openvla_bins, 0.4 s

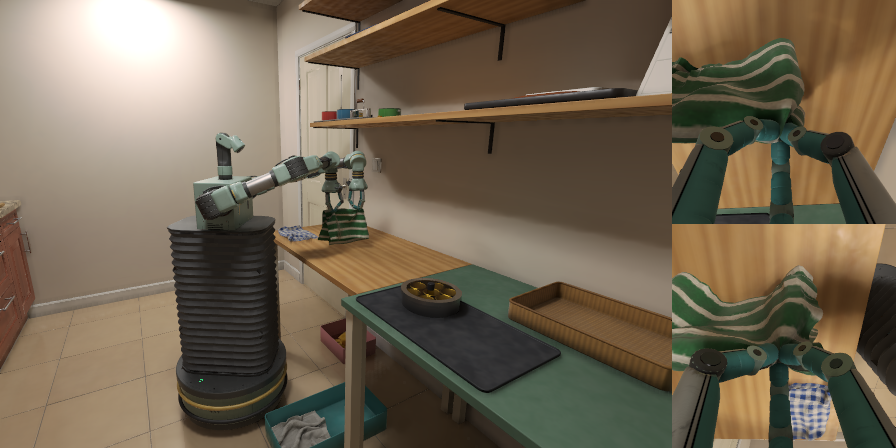R -20 -69 1714, 3 97 23, -100 2 2, 3, tips 0 -14 143, 6 -1 144, -9 -1 145. L 116 -87 1788, 3 97 23, 51 -22 83, 3, tips 0 4 146, 11 -6 143, -8 -9 146. Base. Camera 546, 1 -97 -24

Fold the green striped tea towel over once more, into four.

142 130 111 125 95 116 24 128 128 128 128 128 128 128 128 128 130 126 127 126 95 114 34 128 128 128 128 128 128 128 128 128 128 128 128
